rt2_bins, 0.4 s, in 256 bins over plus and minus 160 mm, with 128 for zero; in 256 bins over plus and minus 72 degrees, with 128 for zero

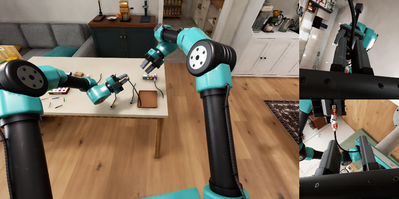R 702 -103 284, -28 76 -59, 3 -61 -79, 35. L 707 12 235, 45 -87 22, 29 37 88, 13. Camera 50 -14 703, 69 -12 -71, -17 -99 0

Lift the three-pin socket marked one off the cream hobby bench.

0 131 143 140 136 147 123 161 126 141 137 122 133 145 254
